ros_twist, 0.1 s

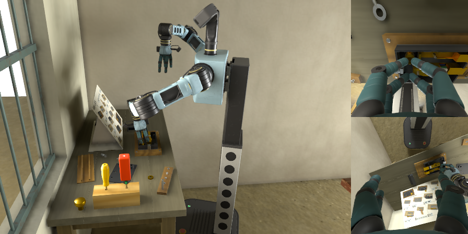R 325 -128 423, 0 0 -100, 0 100 0, 112, tips 19 -66 131, 19 66 131, -19 66 131, -19 -66 131. L 375 137 70, -21 -7 -98, 34 -94 0, 4, tips 19 11 130, 19 -10 130, -19 -6 130, -19 6 130. Base. Camera -80 1470 830, 19 -90 -40, -98 -22 2

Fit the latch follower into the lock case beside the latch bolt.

right_twist: {linear: {x: 0.000, y: 0.000, z: 0.000}, angular: {x: 0.00, y: 0.00, z: 0.00}}
right_gripper: {position: 0.112}
right_thumb: {thumb_x: 0.000, thumb_y: 0.000, thumb_z: 0.000}
right_index: {index_x: 0.000, index_y: 0.000, index_z: 0.000}
right_middle: {middle_x: 0.000, middle_y: 0.000, middle_z: 0.000}
right_ring: {ring_x: 0.000, ring_y: 0.000, ring_z: 0.000}
left_twist: {linear: {x: -0.007, y: -0.007, z: -0.010}, angular: {x: 0.09, y: -0.20, z: 0.00}}
left_gripper: {position: 0.000}
left_thumb: {thumb_x: 0.000, thumb_y: 0.000, thumb_z: 0.000}
left_index: {index_x: 0.000, index_y: 0.000, index_z: 0.000}
left_middle: {middle_x: 0.000, middle_y: 0.000, middle_z: 0.000}
left_ring: {ring_x: 0.000, ring_y: 0.000, ring_z: 0.000}
cmd_vel: {linear: {x: 0.000, y: 0.000}, angular: {z: 0.00}}
